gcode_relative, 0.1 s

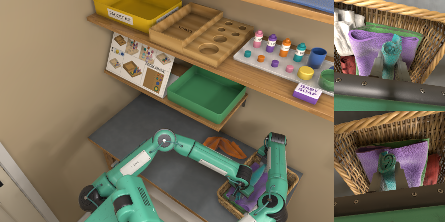R 759 -255 84, -16 2 -99, -15 -99 1, 19. L 556 -226 86, 15 -3 -99, 15 99 0, 20. Base. Camera -167 -389 1362, 54 45 -71, 61 -79 -4

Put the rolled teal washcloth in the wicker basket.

T1 G91 G1 X0.4 Y3.2 Z-4.6 A0.0 B0.0 C0.0 S18.0
T2 G91 G1 X0.5 Y3.4 Z-4.5 A0.0 B0.0 C0.0 S19.0
